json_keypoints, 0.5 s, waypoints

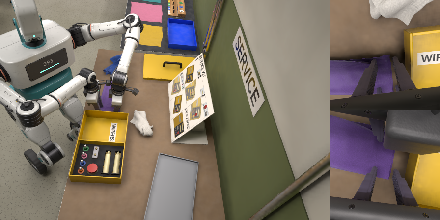R 342 119 15, 8 15 -99, 67 -74 -6, 38. L 407 173 15, -11 -1 -99, 66 -75 -7, 37. Base. Camera 1078 -420 1131, -34 54 -77, 75 65 13
{"right": {"points": [333.0, 101.2, 133.5, 322.7, 140.0, 16.8, 361.7, 97.2, 13.5]}, "left": {"points": [419.6, 174.1, 134.1, 425.6, 151.9, 12.9, 387.6, 194.7, 16.7]}, "base": [0.0, 0.0, 0.000]}

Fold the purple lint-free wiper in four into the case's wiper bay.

{"right": {"points": [334.6, 100.6, 129.4, 336.3, 126.6, 11.9, 349.7, 111.9, 10.5]}, "left": {"points": [419.6, 174.7, 130.9, 413.0, 166.6, 11.0, 399.8, 181.5, 12.4]}}
